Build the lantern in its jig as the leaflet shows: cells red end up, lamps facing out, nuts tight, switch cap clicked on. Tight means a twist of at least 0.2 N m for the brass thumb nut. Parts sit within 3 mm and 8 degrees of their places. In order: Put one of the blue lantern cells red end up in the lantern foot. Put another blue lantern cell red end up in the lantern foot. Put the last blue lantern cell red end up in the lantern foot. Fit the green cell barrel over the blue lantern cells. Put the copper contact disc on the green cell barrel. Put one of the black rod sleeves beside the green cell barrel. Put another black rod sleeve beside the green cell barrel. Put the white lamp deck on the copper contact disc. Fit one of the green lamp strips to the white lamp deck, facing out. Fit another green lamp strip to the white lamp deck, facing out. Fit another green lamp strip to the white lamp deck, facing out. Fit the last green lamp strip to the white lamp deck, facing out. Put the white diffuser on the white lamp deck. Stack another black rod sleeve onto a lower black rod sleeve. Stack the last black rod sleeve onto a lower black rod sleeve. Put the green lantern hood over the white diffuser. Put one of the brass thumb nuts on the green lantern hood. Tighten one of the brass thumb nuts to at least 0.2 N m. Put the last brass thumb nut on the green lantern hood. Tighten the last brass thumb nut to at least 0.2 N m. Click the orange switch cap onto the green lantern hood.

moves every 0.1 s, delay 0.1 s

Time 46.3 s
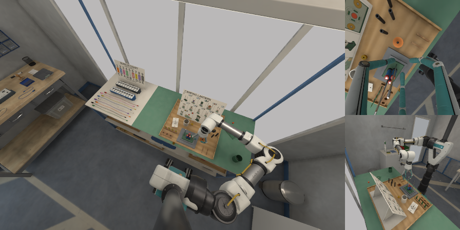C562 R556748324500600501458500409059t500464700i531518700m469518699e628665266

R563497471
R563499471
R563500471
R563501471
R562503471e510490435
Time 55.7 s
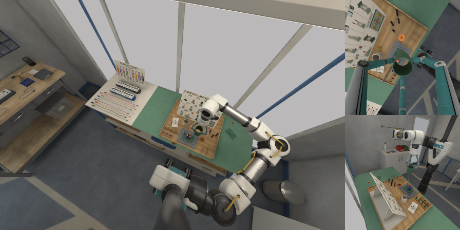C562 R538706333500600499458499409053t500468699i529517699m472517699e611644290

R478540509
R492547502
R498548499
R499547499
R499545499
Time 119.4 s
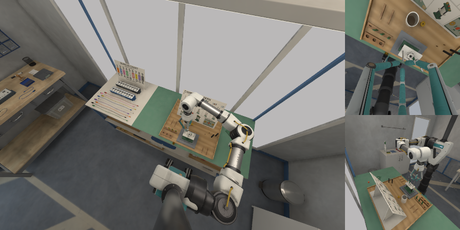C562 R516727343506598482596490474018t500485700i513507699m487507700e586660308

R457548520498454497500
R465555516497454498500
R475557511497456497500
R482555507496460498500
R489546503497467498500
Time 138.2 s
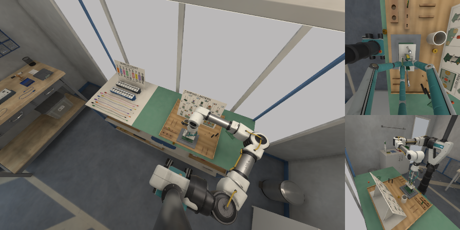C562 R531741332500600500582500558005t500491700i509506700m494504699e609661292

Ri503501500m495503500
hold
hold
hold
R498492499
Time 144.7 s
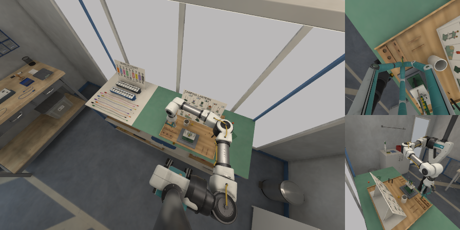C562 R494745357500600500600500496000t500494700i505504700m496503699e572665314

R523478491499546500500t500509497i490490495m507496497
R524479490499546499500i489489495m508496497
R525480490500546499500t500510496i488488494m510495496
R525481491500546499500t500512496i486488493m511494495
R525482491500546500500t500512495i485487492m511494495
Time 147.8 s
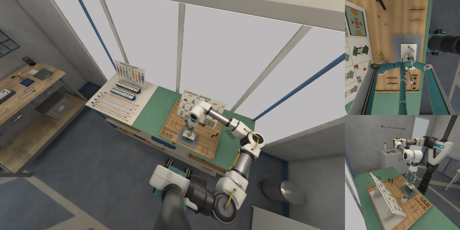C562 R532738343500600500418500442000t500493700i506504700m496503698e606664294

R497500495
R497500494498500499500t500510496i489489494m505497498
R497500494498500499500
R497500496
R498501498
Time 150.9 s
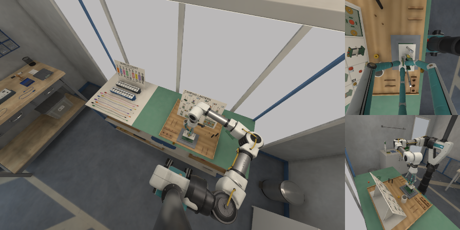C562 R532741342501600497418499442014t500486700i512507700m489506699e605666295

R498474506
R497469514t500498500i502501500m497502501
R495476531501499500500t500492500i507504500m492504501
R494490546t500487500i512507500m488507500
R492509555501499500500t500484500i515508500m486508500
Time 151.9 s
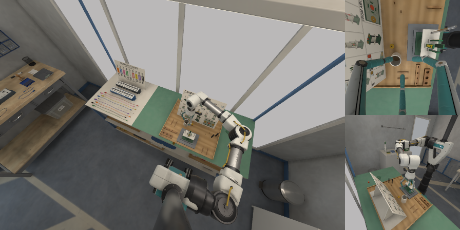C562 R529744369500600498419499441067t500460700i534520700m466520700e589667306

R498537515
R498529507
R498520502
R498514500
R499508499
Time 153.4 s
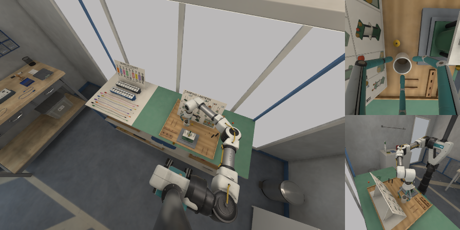C562 R528765375500600500419500441067t500460700i535520700m465520700e584677307

R499502499
hold
hold
hold
Rt500503500i498498500m503499500
Rt500506500i496497500m505497500
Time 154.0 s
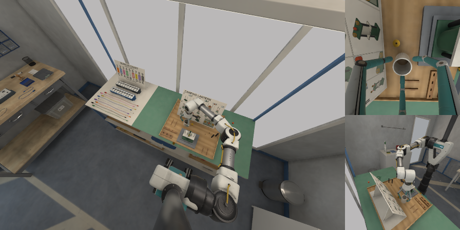C562 R528766375500600501420500441067t500461700i535520700m466520700e584677306

hold
Rt500506500i495498500m504497500
Rt500506500i495498500m505497500
Rt500506500i495498500
Rt500501500i496497500m501500500
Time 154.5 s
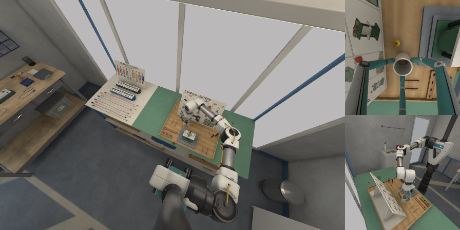C562 R528766375500600501419500441052t500469700i529517700m472516700e584677306

Rt500507498i492495498m508495498
Rt500513496i485491495m516490495
Rt500519495i478487493m523486493
R499498500t500517495
R499492500
R499484499
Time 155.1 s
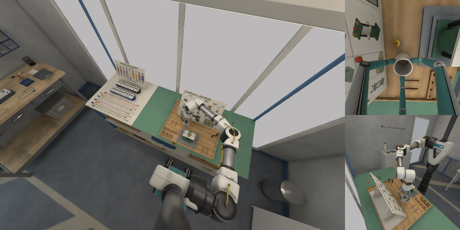C562 R528766375500600500419500441049t500471699i527516699m473516699e584677306

R499471497500498500500
R499461493500496500500
R499450486500492500500
R500443479500489500500
R501440472499488500500
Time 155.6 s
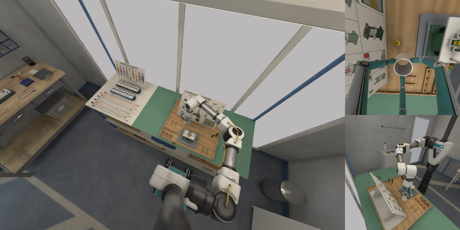C562 R529752372500600501423500436049t500472699i527516699m473516699e589669305

R502440468499487500500e522467491
R502441466499487500500
R502441464499487500500
R501443461499487500500
R502446458499487500500
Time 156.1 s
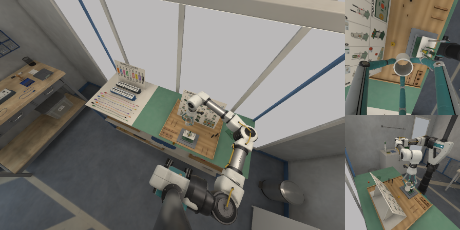C562 R530728359499600501436500423049t500472699i527516699m473516699e599657301

R502452454499487499500t500515496i478488493m523487493
R503462451499487499500
R502487456499488500500
R502511466499489500500
R500526479499491500500
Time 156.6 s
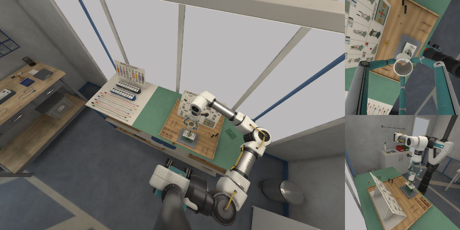C562 R531713341500600501451501413049t500472699i527517699m473516699e607651294

R499527490499493500500
R498521496
R498515499
R498508499
hold
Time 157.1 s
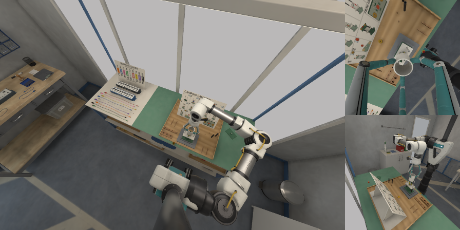C562 R531723337499600500458500409049t500472699i527517699m473516699e608656293

hold
hold
R499506500
R499514501
R499521501
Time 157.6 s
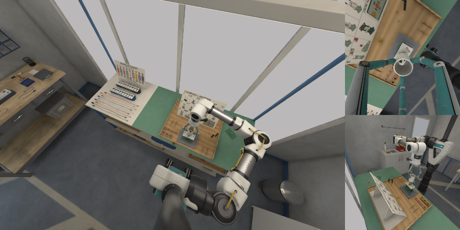C562 R531726337499600500458500409049t500472699i527517699m473516699e608657293

R499524501
R498523500
R498522499
R498518499
R499514499
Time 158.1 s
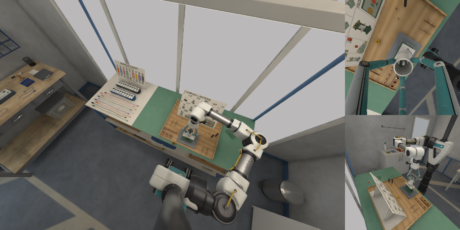C562 R531735337499600500458500409049t500472699i527517699m473516699e608662293

R499509500
R499505499
R498503499t500514497i477489493
R498503499
R498503500
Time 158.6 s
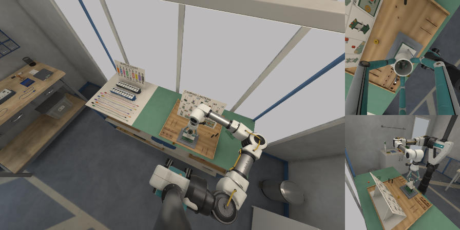C562 R531738337499600500458500409049t500472699i527517699m472516699e608664293

R499504500
R499505500m524489493
R499505499
R498504499
hold
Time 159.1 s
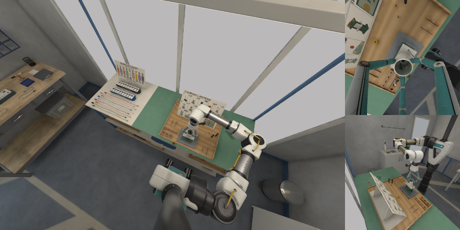C562 R532741337500600500458500409049t500472699i527517699m473516699e608665292

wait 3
Rt500511498i483491496m518491495
Rt500504500i494497499m506497499
Rt500499500i501500500m499500500
Rt500499500i501501500m499501500
R499500500t500498500i501501500m499501500
Rt500498500i501501500m498501500
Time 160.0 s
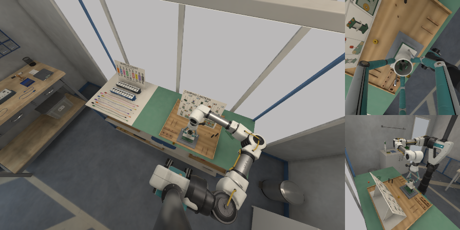C562 R531741337499600500458500409054t500469699i529518699m471518699e608665293

Rt500494500i504502500m496502500
Rt500494500i504502500
Ri503501500m498501500
hold
R499498499
R499491499
R499483499t500499500
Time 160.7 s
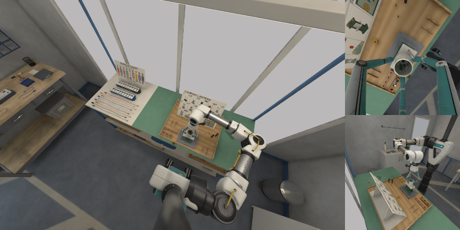C562 R532741337499600500458500409063t500463699i533519699m467519699e608665292

R500470500500501500500
R505461500500503499500t500502500i498498500m502498500
R521460500500505499500t500508500i493496500m507496500
R540468501500507500500t500511500i490494500m510494500
R556485501500509500500t500512500i490494500m510494500
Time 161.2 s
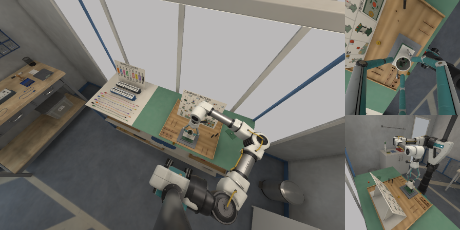C562 R536728337500600500455500411053t500467699i529517699m471517700e612658289

R564502501500510500500t500511500i490494500m510494500
R564515501500510500500t500501500i498499500m502499500
R563523502500510499500t500506498i491495497m509495497
R560529502500509499500t500504500i497498500m503498500e522509465
R559533502500509499500t500503501
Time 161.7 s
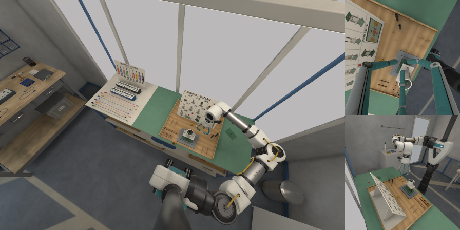C562 R561731339499600500443500418026t500480698i516510698m484509698e624661273

R556537501500509499500t500501502i500500502m500500502
R554539501500510499500t500505499i493496498m507496498
R547541501500509499500t500501500i499500500m501500500
R539540501500508499500
R527535500500506499500
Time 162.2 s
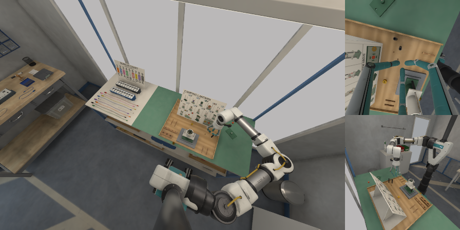C562 R584746339500600500432500426017t500484699i513507699m488507699e629666263

R516528500501505500500
R507520500m499500500
R503514499
R500508499
hold
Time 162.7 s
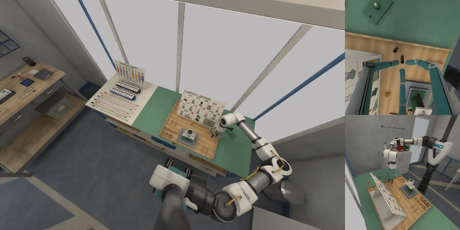C562 R590757340500600500429500430022t500482700i515509699m485509699e629669261

hold
hold
hold
R498504500
R498509500499500499500
R498514500
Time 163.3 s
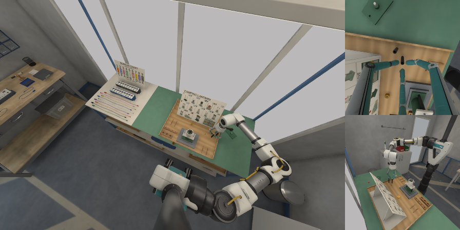C562 R590758340500600500429500430022t500482700i515509699m485509699e629670261

R498514500
R498512499
R498509499
hold
hold
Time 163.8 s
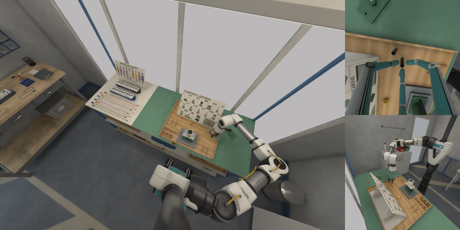C562 R590764340501600499428500430022t500482700i515509699m485509699e628672262

hold
Rt500503500i498499500m502499500
Rt500506500i496497500m504498500
hold
Rt500506500i496497500m504498500
Rt500506500i496498500m504498500
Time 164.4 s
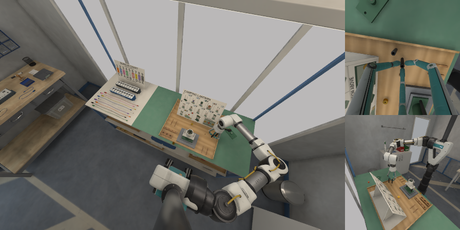C562 R590764340501600499429500430013t500488700i511506699m488507699e628673262

Rt500506500i496498500m504498500
Rt500503499i497498499m503498499
Rt500506497i491494496m509494496
R499498500t500508496i489493495m511493495
R499492500
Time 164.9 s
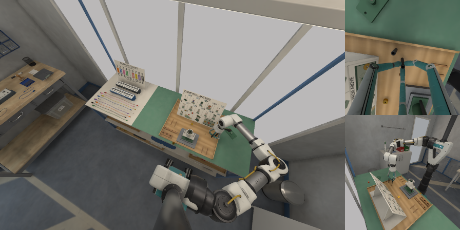C562 R590764340501600499429500430009t500491700i509506700m490506700e628673262

R498483500
R494470500500501500500
R488460500500502500500e503482500
R477453500500503500500
R465450500500503500500
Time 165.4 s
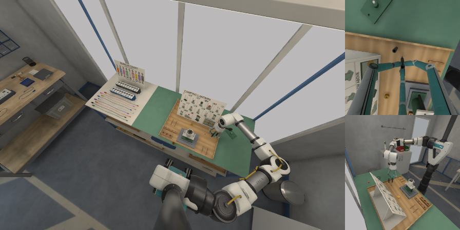C562 R588755340500600500428500431008t500491699i509506699m490506699e628668263

R454449501500503500500
R449450501500503500500
R446453501499504500500
R445455500499504500500
R443457501499504500500
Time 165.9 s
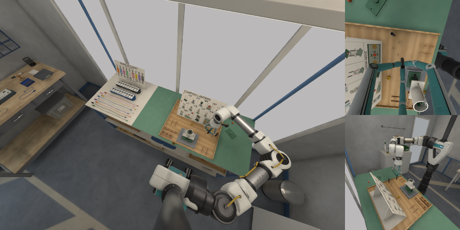C562 R569735340500600500424500435008t500491699i509506699m490506699e624661273

R442458501500503500500
R441460501500503500500
R440461501500503500500e473479535
R439464501500504500500
R438466501500504500500
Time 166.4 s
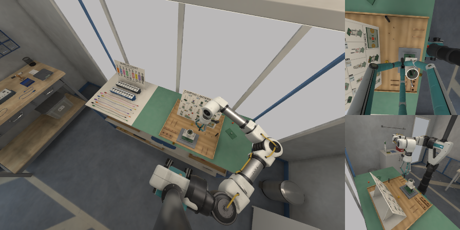C562 R546718341501600500421500438008t500491699i509506699m490506699e613653288

R440472500
R445479500500503501500
R457491500
R470501500500502501500
R483508500
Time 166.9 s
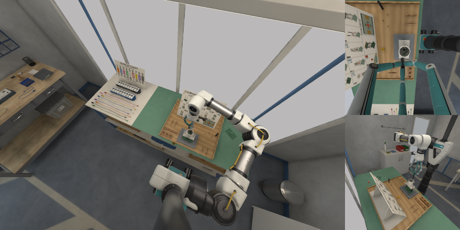C562 R525710341500600500419500442008t500491699i509506699m490506699e601648300

R492510499
R497507499
R498503499500500500500
hold
hold
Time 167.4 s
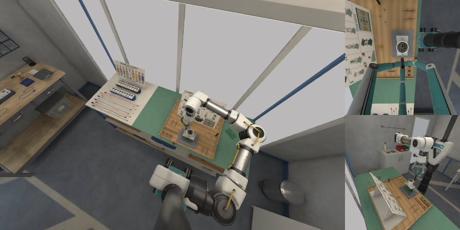C562 R522713341500600500418500443008t500491699i509506699m490506699e600650300

R498502499
R498505499
R498506499
R498506500
R498505500
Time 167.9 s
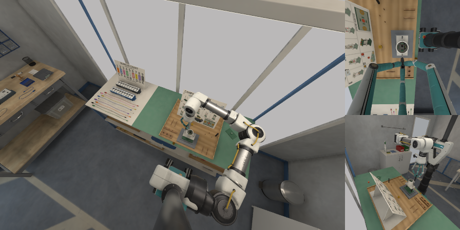C562 R522715341500600500418500443008t500491699i509506699m490506699e599651300

R498504500
R498504499
R498505499
hold
hold
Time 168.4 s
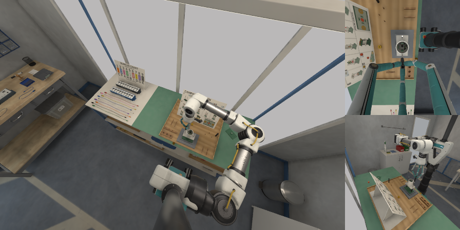C562 R521717341500600500418500443008t500491699i509506699m490506699e599652301

Rt500506498i490495496m511494495
hold
hold
R502502501
R504505502
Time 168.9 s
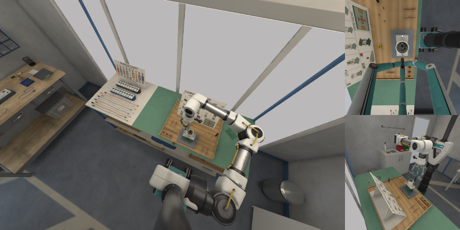C562 R521717341500600500418500443008t500491699i509506699m490506699e600652301

R504508502
R502508501
R500508500
R499508499
hold
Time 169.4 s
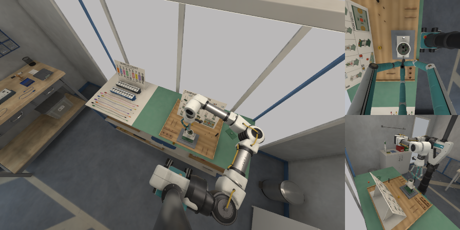C562 R523720342500600500418500443008t500491699i509506699m490506699e600654300

hold
R498503500
hold
hold
hold
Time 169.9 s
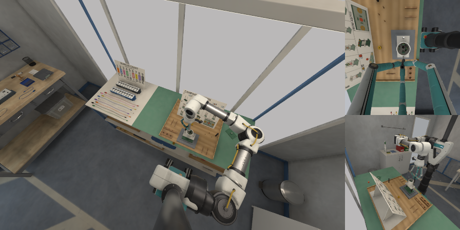C562 R523721342500600500418500443008t500491699i509505699m490506698e600654300

R497499499
R496495498
R496492498
R497492499
R497493499
hold
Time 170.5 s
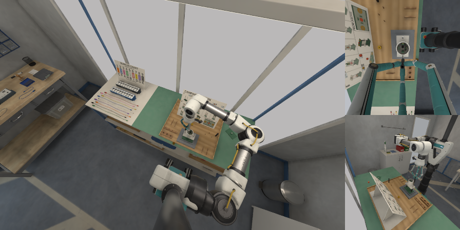C562 R522719342500600500418500443008t500491699i509506699m490506699e600653300

Rt500508497i491494496
hold
hold
R497500500
R496502501
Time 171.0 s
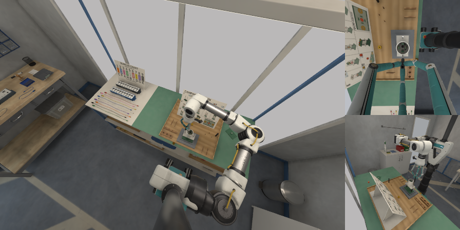C562 R522718342500600500418500443008t500491699i509505699m490506699e600653300

R496504501
R496506501
R497507500
R498508499
hold
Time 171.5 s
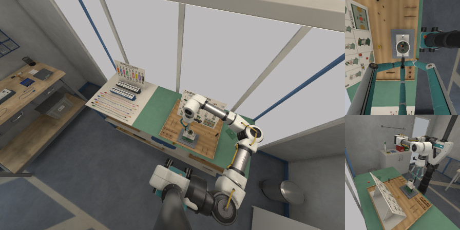C562 R521721342500600499418500443008t500491699i509505699m490506699e599654301

hold
hold
hold
R500505499
R501512498
R501521498
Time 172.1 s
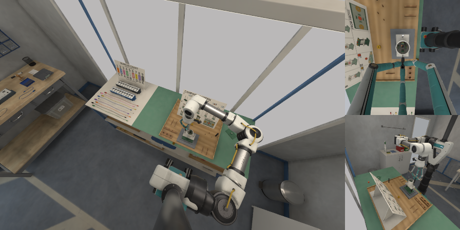C562 R521722342500600500418500443008t500491699i509505699m490506699e600656301

R501527499t500507498i490496497m510493496
R500530499
R499529499
R499524499
R499519499
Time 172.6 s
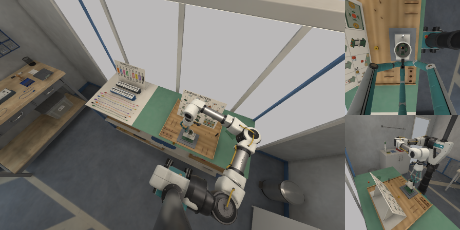C562 R522735341500600499418500443008t500491699i508506699m490505699e600662300

R498514500
R498510500
Ri491494496m511495496
Rt500505498i493495497m508496497
Rt500502499i498498499m503499499
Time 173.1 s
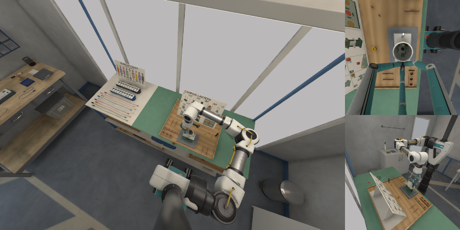C562 R522739342500600499418500443008t500491699i509506699m490506699e600664300

Rt500499500i500501500m499500500
Rt500499500i501501500m499500500
Rt500498500i501501500m498501500
Rt500497500i502501500m498501500
Rt500497500i503502500m497501500
Rm499500500
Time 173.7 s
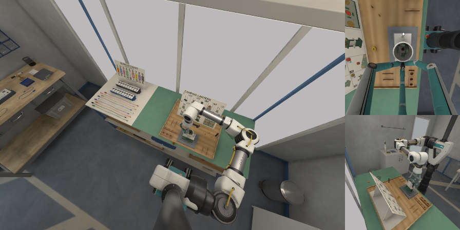C562 R522739342500600500418500443015t500487699i512508699m487507699e600664300

R499498499t500497500i501500500
R499492499m501500500
R499484499i500499500
R498471500m500501500
R501462499t500498500i502501500m498501500
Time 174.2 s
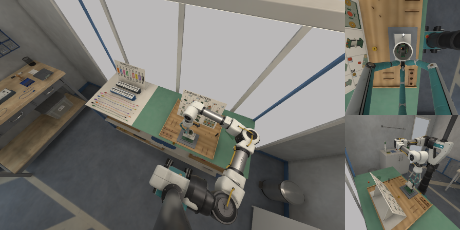C562 R522735341500600500418500443018t500484699i513508699m487507699e600662300

R512459500
R527464500500499499500
R545479500
R557495500
R564508500500499500500
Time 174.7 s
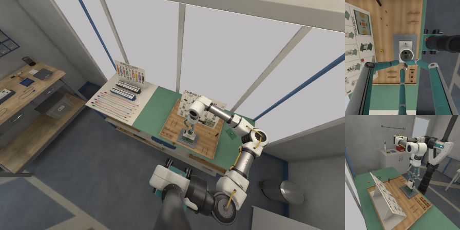C562 R535723342500600500419500442022t500482699i515509699m485508699e609656293

R566515500500498500500
R565519500
R564521500500498499500
R562523500500498499500
R562525500e523508464
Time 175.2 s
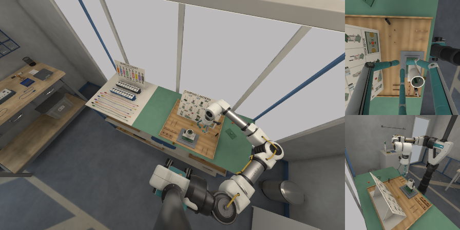C562 R562731342500600500420500440022t500482699i515509699m485508699e622660277

R561527500500498500500e520507466
R561528501
R559531500500498500500
R557533500
R551534500
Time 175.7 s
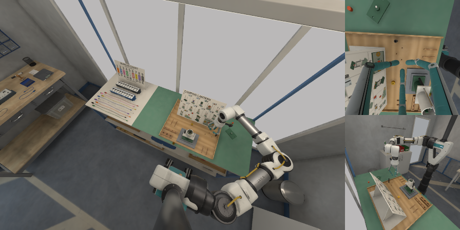C562 R587744343499600499422499438022t500482699i515509699m485508699e628664264

R544533500501499499500
R531529500
R520525499
R509518499500499499500
R502514499
